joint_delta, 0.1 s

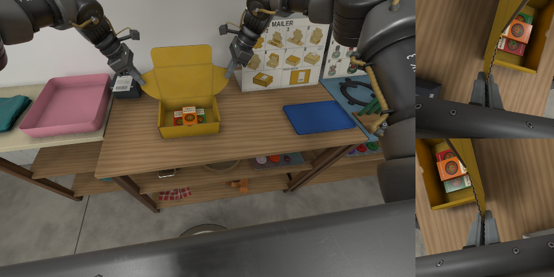R joints 108 15 -126 56 -52 46 -123, 690 -170 177, 2 38 -93, 100 -5 0, 4. L joints 108 13 -126 52 -54 48 -125, 693 163 177, 1 -37 -93, -100 -4 1, 3. Torso joints 685. Base. Head -8 55. Camera 122 -10 570, 57 -8 -82, -14 -99 0

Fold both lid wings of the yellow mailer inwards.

R500500500500500500500503 L500500500500500500500497 B500500500
